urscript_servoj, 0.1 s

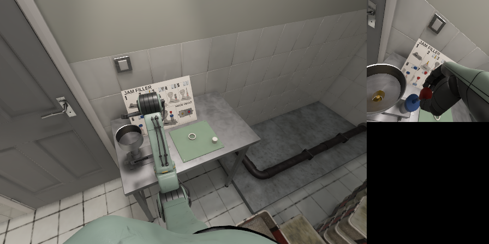R joints -62 29 110 -6 -102 6, 364 537 253, 1 1 -100, 60 80 1, 30, tips 19 31 148, 31 79 150, 8 81 149, -13 52 68. Torso joints 694. Base. Head 45 48. Camera 86 56 853, 48 47 -74, 70 -71 0
servoj([-1.0845, 0.4981, 1.9282, -0.0979, -1.7774, 0.1038])
rq_move(189)
set_thumb([0.019, 0.031, 0.148])
set_index([0.031, 0.079, 0.150])
set_middle([0.008, 0.081, 0.149])
set_ring([-0.013, 0.052, 0.068])
set_torso([0.694])
set_base([0.000, 0.000, 0.0000])
set_head([0.7789, 0.8367])

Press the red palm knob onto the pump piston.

servoj([-1.0834, 0.5006, 1.9247, -0.0944, -1.7812, 0.1037])
rq_move(222)
set_thumb([0.022, 0.061, 0.139])
set_index([0.029, 0.064, 0.145])
set_middle([0.007, 0.066, 0.144])
set_base([0.000, 0.000, 0.0001])
set_head([0.7771, 0.8367])
